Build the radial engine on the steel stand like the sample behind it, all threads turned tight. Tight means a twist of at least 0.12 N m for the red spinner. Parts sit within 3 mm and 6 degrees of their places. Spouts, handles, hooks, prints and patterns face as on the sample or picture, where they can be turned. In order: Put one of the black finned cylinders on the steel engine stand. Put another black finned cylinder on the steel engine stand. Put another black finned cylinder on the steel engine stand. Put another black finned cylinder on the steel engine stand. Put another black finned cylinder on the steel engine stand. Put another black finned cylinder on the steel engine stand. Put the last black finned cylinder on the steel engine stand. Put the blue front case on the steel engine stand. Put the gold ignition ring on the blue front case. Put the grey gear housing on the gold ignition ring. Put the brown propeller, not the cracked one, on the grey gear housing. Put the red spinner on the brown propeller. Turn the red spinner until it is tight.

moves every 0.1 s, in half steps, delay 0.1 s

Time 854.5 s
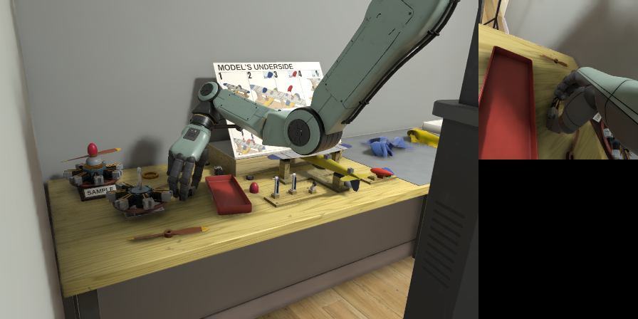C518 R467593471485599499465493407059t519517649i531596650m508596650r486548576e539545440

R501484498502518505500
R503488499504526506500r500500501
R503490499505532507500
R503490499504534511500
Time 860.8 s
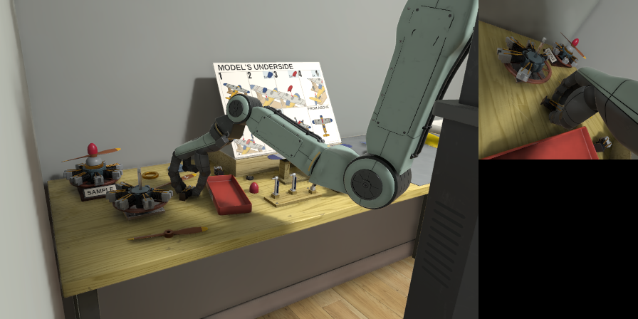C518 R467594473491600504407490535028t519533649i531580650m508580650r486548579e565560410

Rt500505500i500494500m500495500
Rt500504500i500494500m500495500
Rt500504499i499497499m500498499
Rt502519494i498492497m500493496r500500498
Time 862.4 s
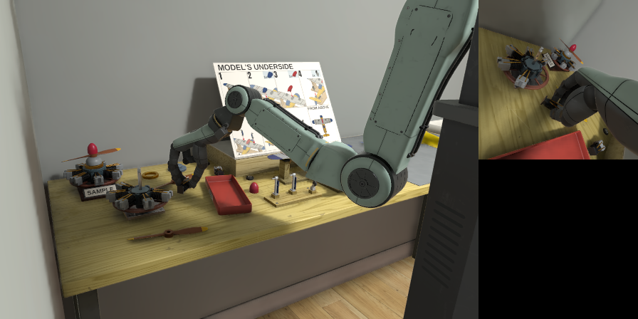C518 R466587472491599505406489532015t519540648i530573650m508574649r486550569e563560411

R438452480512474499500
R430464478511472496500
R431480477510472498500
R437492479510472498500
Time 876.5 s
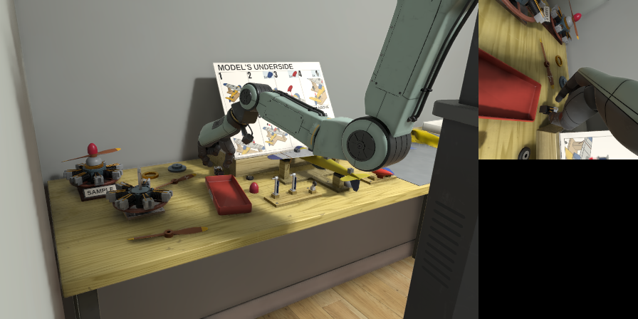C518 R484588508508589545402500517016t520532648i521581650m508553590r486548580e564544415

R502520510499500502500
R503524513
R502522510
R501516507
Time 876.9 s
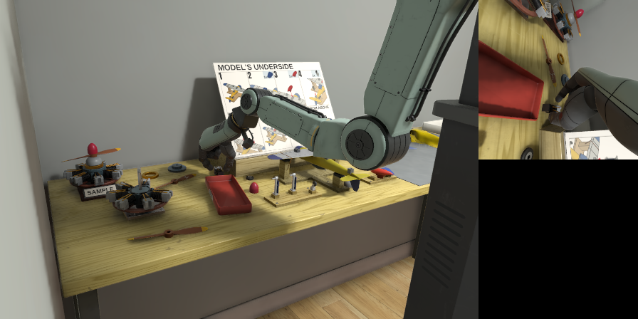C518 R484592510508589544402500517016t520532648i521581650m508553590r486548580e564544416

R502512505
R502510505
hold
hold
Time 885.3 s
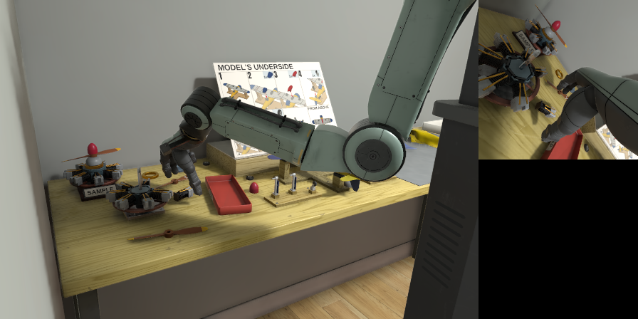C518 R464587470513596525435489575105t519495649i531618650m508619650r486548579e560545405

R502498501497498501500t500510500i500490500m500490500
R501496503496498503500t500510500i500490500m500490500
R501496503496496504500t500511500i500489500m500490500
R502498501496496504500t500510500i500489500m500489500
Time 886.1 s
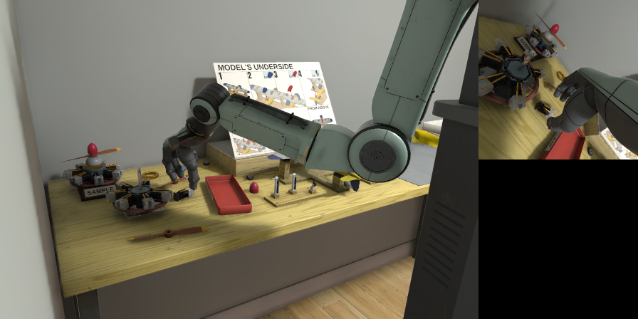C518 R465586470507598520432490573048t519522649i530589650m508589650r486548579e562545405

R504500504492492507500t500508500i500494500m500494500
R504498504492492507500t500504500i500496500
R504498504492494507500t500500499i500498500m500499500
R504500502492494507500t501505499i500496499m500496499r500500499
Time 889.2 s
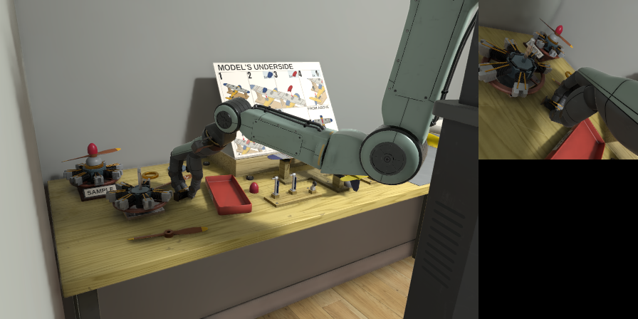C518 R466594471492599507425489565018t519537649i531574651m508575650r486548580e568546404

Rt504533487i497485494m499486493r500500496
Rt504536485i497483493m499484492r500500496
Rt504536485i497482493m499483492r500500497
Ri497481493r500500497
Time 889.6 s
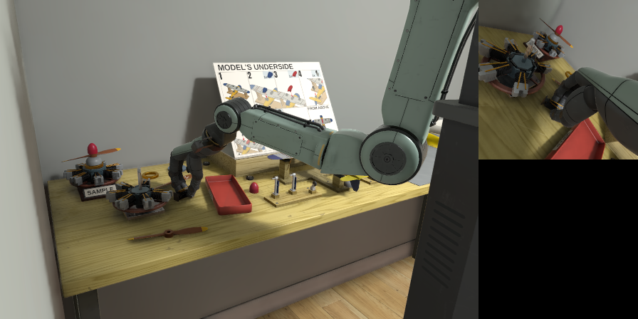C518 R466594471492599507425489565015t519539648i531573650m508574649r486548577e568546404

Rr500500497
Rr500501497
R500494500r500501497
R500484500
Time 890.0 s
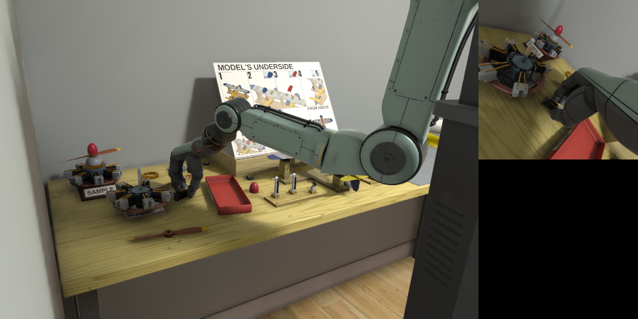C518 R466594471492599507425489565015t519539648i530572650m508574649r486549572e568546404

R495464497501502498500r500501497
R487444491503504495500
R470434479506506492500
R451434464510510489500r500502499
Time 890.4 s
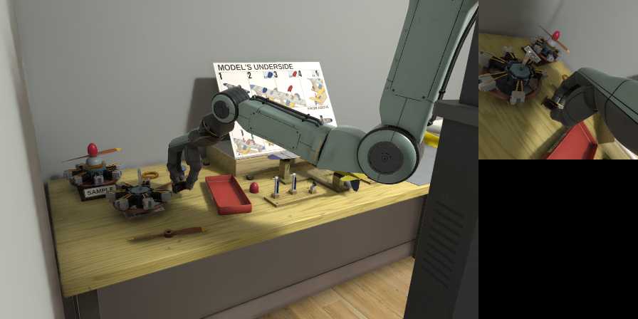C518 R464586470494599509425490566015t519539648i530572650m508574649r486550569e566546405

R441450457512512486500
R445478459512512486500
R459498470510508489500
R479512485504504496500
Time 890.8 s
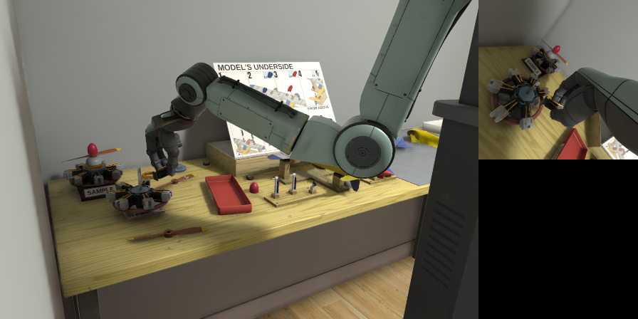C518 R453576462504598517430491571015t519539648i530572650m508574649r486552568e554544407

R496514496
R501506498500500500500
hold
hold
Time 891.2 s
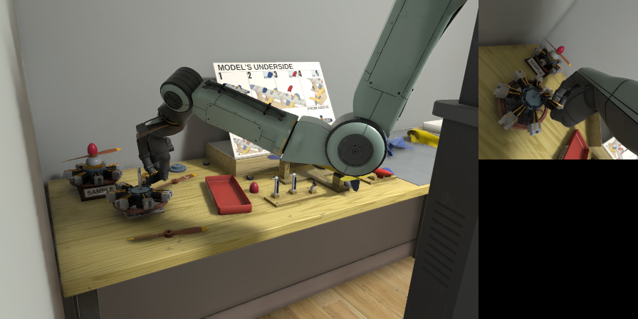C518 R451578460507598519432491572015t519539648i530572650m508574649r486552568e551543406

hold
hold
hold
R502502501499500502500
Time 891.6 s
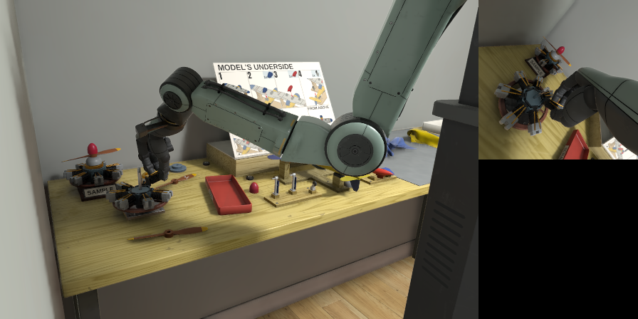C518 R451578460507598519432491572015t519539648i530572650m508574649r486552568e551543406

R501504503498500504500
R501504503500498504500
R502504501500498504500
R500506500498500504500
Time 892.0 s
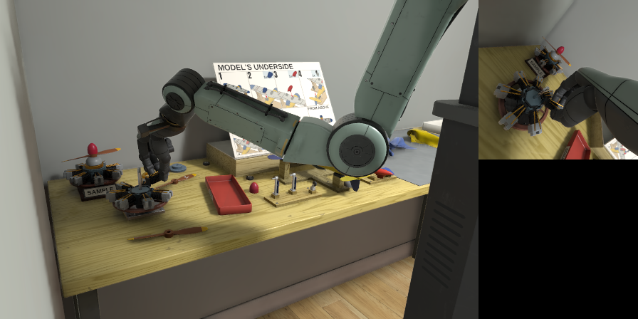C518 R451579460505598519432490572015t519539648i530572650m508574649r486552568e553543406

R500510500
R500512500500500500500
R502512501504500497500
R501512498504500496500
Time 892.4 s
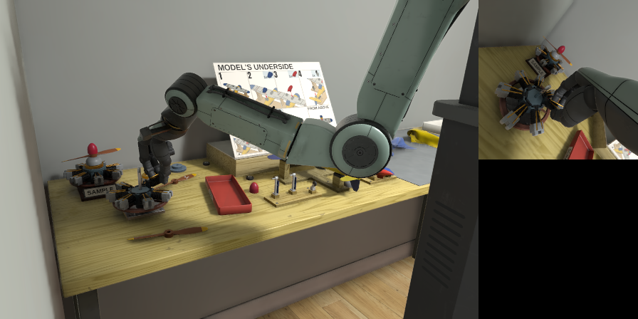C518 R451581460503598518431489572015t519539648i530572650m508574649r486552568e554544406

R501514498505500494500
R501518498505500494500
R503520499
R503522499
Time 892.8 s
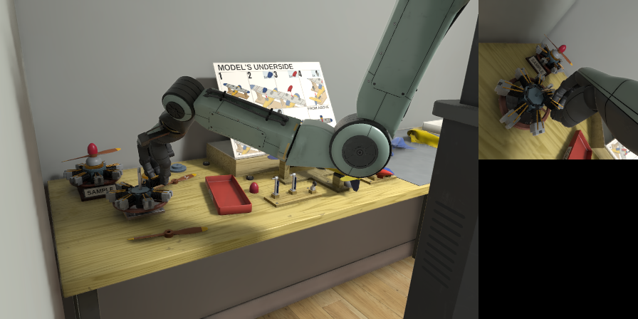C518 R451582461505598521431488572015t519539648i530572650m508574650r486552568e553543406

R503526499
R501530498
R501530498
R501530498
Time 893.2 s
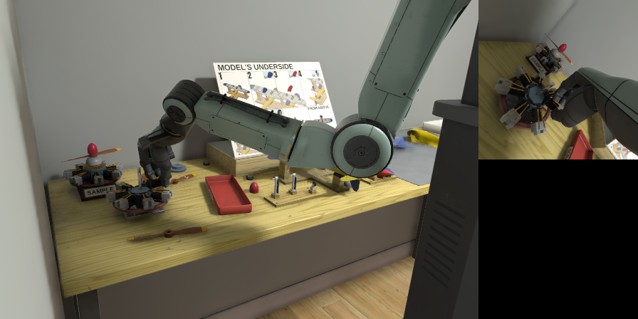C518 R451583461505597522431487572015t518539648i530572650m508574650r486552568e553543406

R499528497500498496500
R499524497t507535485m499482491
R498520499
R498520499497500501500
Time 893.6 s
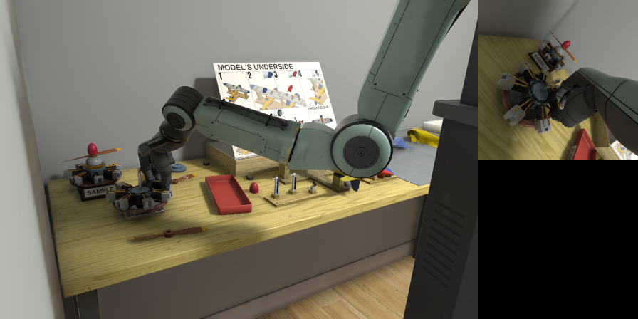C518 R451587461507597522431489572015t518540648i530573650m507574650r486552568e553544405

R500520500492500507500
R502516501490498511500
R502512501491498509500
R499508502493500505500
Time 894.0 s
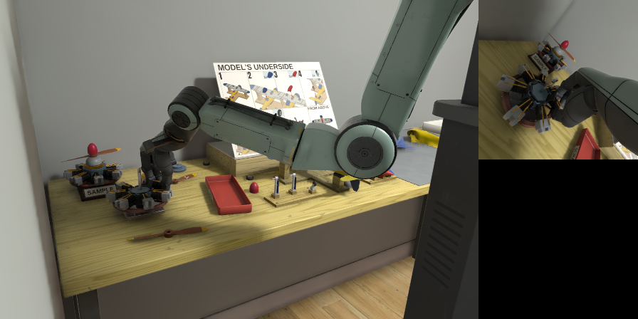C518 R451587461501598518432488572014t518540648i530573650m507574650r486552568e556544406

R500506500496500504500
hold
R498506499
hold
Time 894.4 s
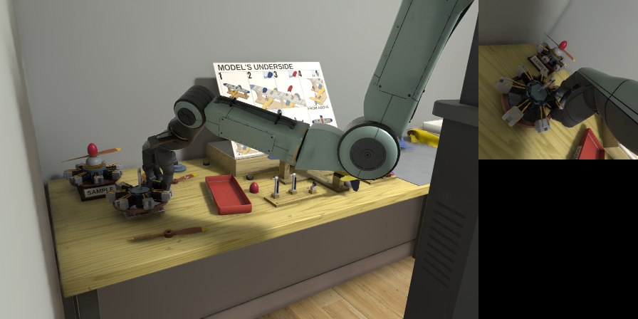C518 R451587461498599514432488572015t518540648i530573650m507574649r486552568e557544406

hold
R498500499
R498494499t505535485m500483492
R498486499
R500476500
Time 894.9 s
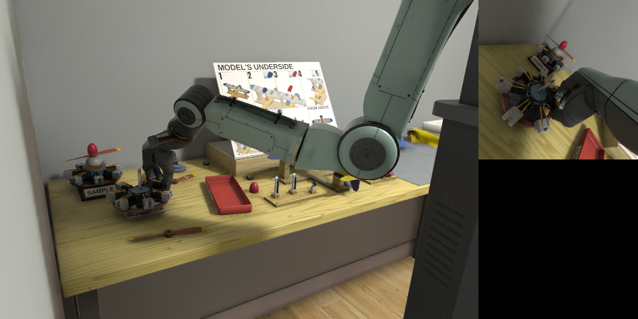C518 R452586461498599514432489572015t518540648i530573650m508574649r486552568e557544406

R500474500
R500480500500500500500
hold
R500500500
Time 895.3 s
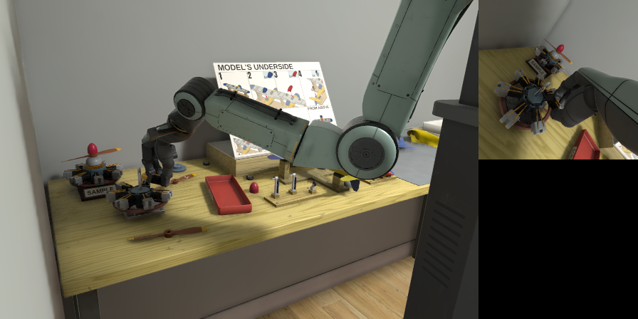C518 R452582461498599514432488572015t519539648i531573650m508574649r486552568e556544406

hold
hold
hold
R500492500t503529489i498484494m499487495
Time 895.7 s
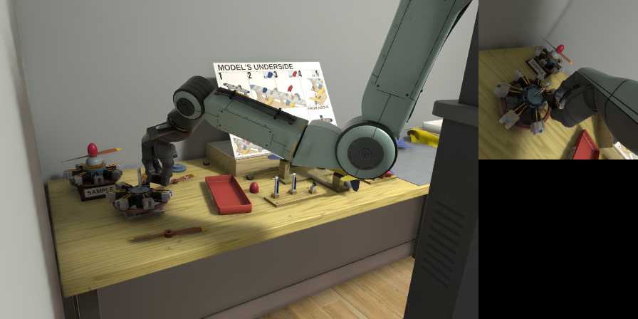C518 R451582461498599514432488572015t519539648i531573650m508574649r486552568e556544406

R504484500t502524491i498487495m499490496
R523486503496500503500t502520493i498489496m499491497
R545496505492500503500t502518494i498490496m500492497
R563512507492500503500t501516495i499491497m500493497
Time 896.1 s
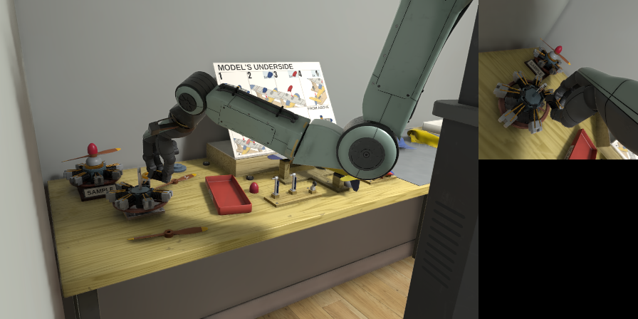C518 R452580461498599514432488572015t519539648i531573650m508574649r486552568e558545406

R570530508492500503500t501514496m500494498
R555544507492500503500t501514496i499492498
R533550505495500502500t501513496i499493498m499495498
R517544502
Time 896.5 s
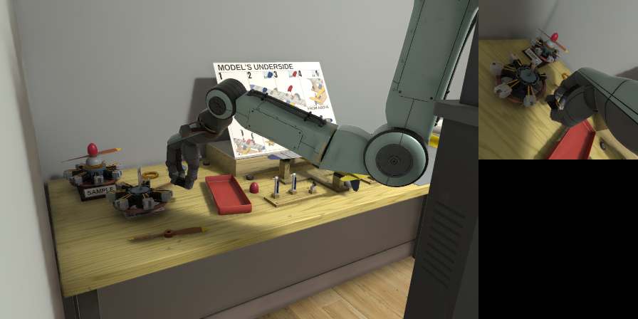C518 R466584462495600507432492573016t519538648i531573650m508574650r486552568e569546402

R506530501t501512497
R503518499i498494498
R500510500
R500504500i499494498m500496499
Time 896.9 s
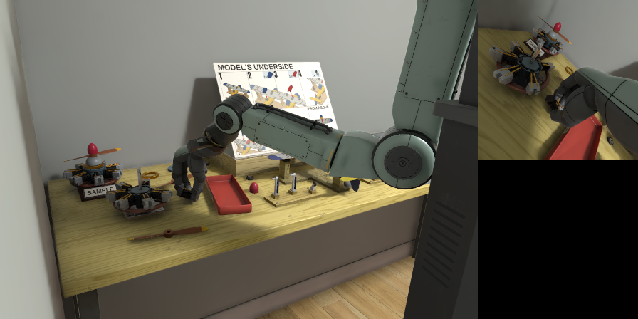C518 R469593462495600506432492573016t518538648i531573650m508574649r486552568e572546401

hold
hold
R498502499498502499500t501509498i499495499m500497499
Rt500503500i500498500m500499500
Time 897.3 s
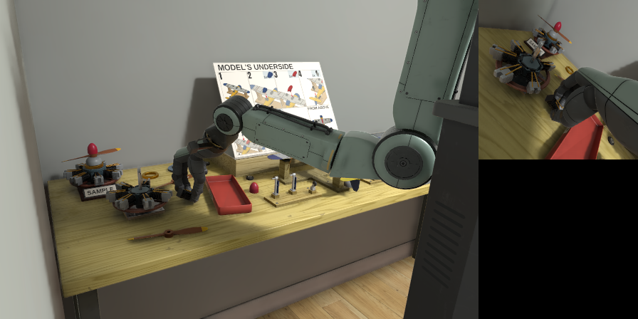C518 R469593462495600506432492573016t518538648i531573650m508575650r486552568e572546401

R500502500500500500500t500499500i499500500m499500500
Ri500501500m500501500
Rt500499500
Ri500501500m500501500
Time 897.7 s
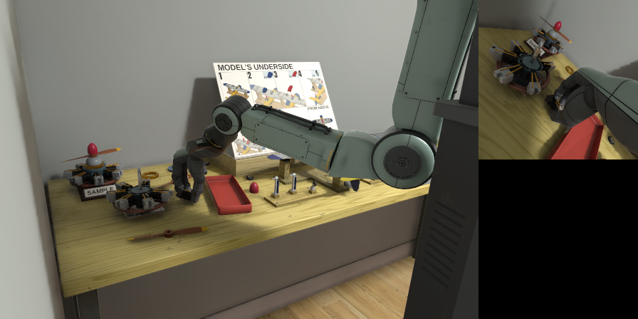C518 R469593462495600505433493573019t518537649i531574651m507575650r486552568e572546401

Rt500497500i500503500m500503500
Rt500496500i500504500m500504500
Rt500497500m500502500r500499501
Rt501499500m500501500r500498505
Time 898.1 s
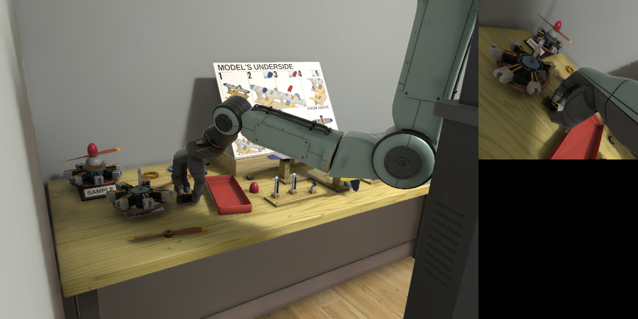C518 R469593462495600505433493573025t518534649i531578651m508579650r486552568e572546401

Rr500497508
Ri500501499r500497508
Rr500499506
Rr500500504
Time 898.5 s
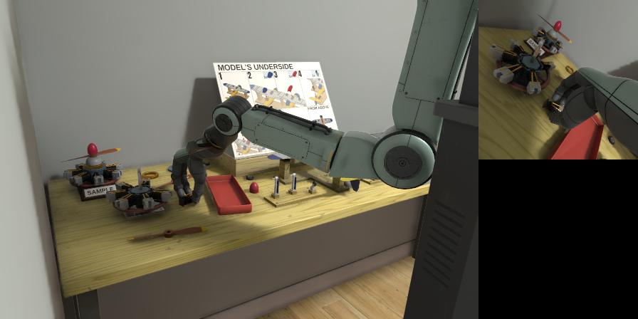C518 R469593462495600505433493573027t519533649i531579650m508579650r486549575e572546401

hold
R502500501502498501500
R504500502502496501500
R504500502502496501500
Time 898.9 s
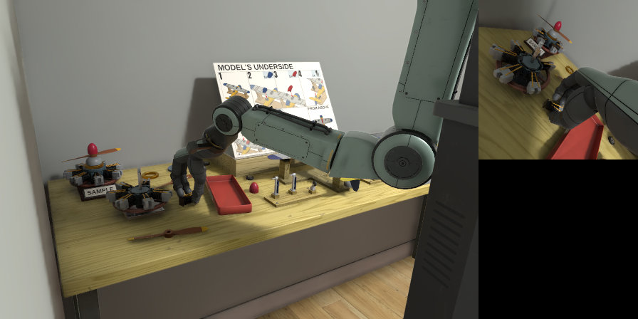C518 R469593462495600506432492573028t519533649i531580650m508579650r486549579e572546401

R504500502501496503500
R504500504501496503500
R504500504502494501500
R504502502502496501500
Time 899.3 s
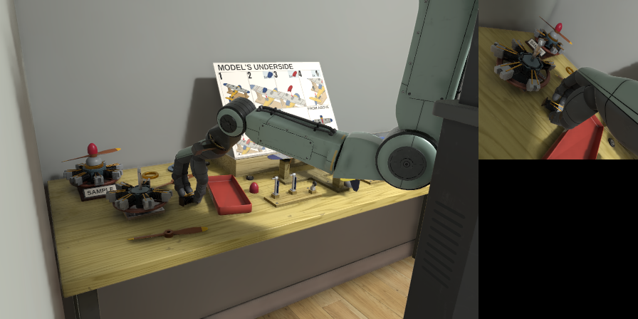C518 R470594463494600506430491571028t519533649i531580650m508579650r486549579e574547400

R504502502502498501500
R502502501
hold
hold
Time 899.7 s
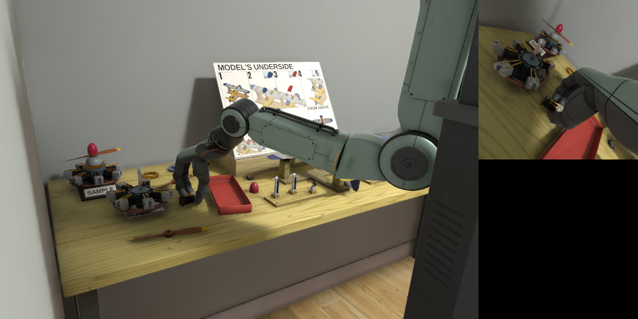C518 R471594464493599507428490569028t519533649i531580650m508579650r486549579e575547400

hold
Rt501504500i500497500m501496500
Rt501505500i500496500m501495500
Rt500505500i500496500m500495500
Rt500504500i500496500m500494500
Rt500499500i500496501m500499500
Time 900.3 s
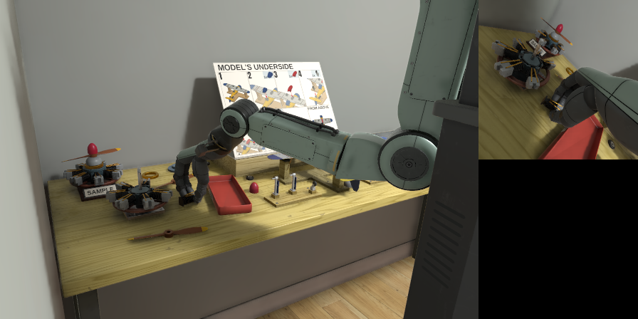C518 R471594463493599507428490569021t520536649i531577650m508576650r486549579e575547400

Ri500496500
Rt500508498i499498499m500495498
Rt502523493i498492497m499488495r500500498
Rt504535486i497486494m499483492r500500496
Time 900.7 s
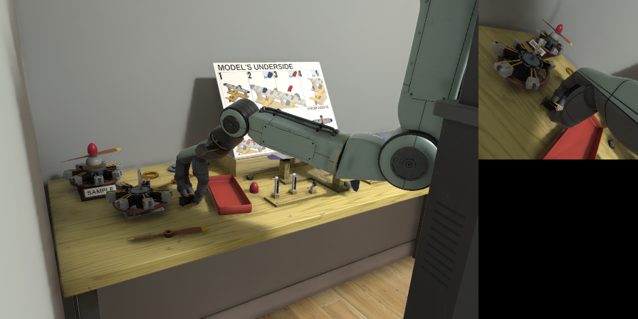C518 R471594463493599507428490569018t519536649i531573650m508574650r486549579e575547400

Rt504538484i497483493m498481491
Rr500500497
Rt504536485r500500497
Rr500500497
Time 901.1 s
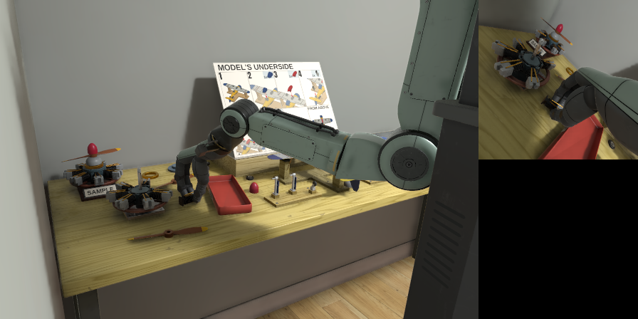C518 R471594463493599507428490569015t520539648i530573649m507573650r486549576e575547400

Rr500501497
R500494500r500501497
R500482500
R494464499r500501497
